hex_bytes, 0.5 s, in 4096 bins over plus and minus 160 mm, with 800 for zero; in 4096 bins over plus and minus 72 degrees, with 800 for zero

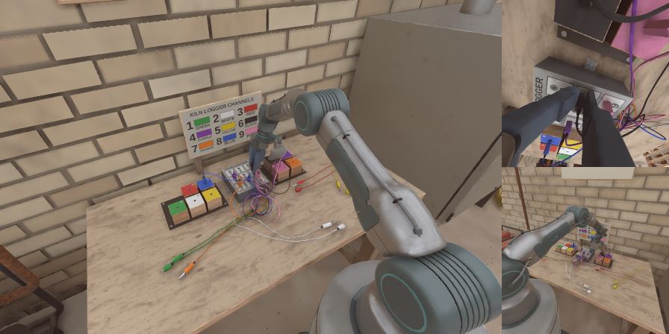R 1 680 808, -24 95 -20, 53 -4 -85, 12. Base. Camera 760, -2 64 77, 100 3 0

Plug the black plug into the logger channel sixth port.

82D82B8B97FD8217F4FFF800800800
